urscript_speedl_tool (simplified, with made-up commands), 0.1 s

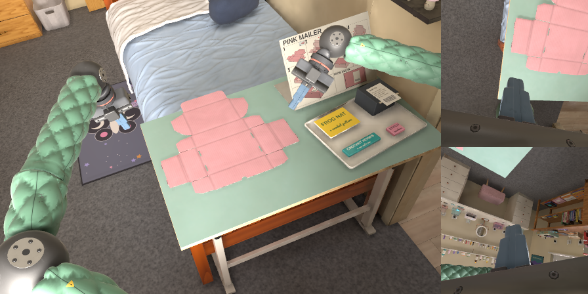R 134 745 791, -60 62 -51, 80 38 -47, 0. L -363 759 774, 14 98 15, 94 -18 28, 0. Base. Camera 1129, -8 75 65, 99 10 0

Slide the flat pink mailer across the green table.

right: speedl(in_tool([0.056, -0.021, 0.002, 0.54, -0.45, 0.47]), a=5)
right: rq_move(255)
left: speedl(in_tool([0.127, 0.093, 0.222, -0.25, 0.01, 0.01]), a=5)
left: rq_move(255)
set_base([0.000, 0.000, 0.00])
